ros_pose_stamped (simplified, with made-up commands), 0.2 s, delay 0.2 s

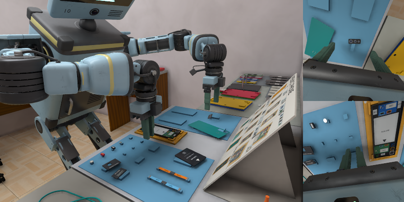R 497 -92 795, 0 0 -100, 0 100 0, 15. L 598 230 821, 0 0 -100, 0 100 0, 100. Base. Camera 855 -557 1098, -56 77 -31, 82 58 -5
right_pose: {position: {x: 0.4968, y: -0.0923, z: 0.7951}, orientation: {x: -0.002, y: 1.000, z: 0.002, w: 0.002}}
right_gripper: {position: 0.0150}
left_pose: {position: {x: 0.5980, y: 0.2304, z: 0.8211}, orientation: {x: -0.001, y: -1.000, z: 0.001, w: 0.002}}
left_gripper: {position: 0.0995}
base: {forward: 0.0000, left: 0.0000, turn_left: 0.000}

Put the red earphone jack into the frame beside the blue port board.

right_pose: {position: {x: 0.4459, y: -0.1750, z: 0.7951}, orientation: {x: -0.001, y: 1.000, z: 0.001, w: 0.000}}
left_pose: {position: {x: 0.5979, y: 0.2304, z: 0.8213}, orientation: {x: -0.001, y: -1.000, z: 0.001, w: 0.001}}
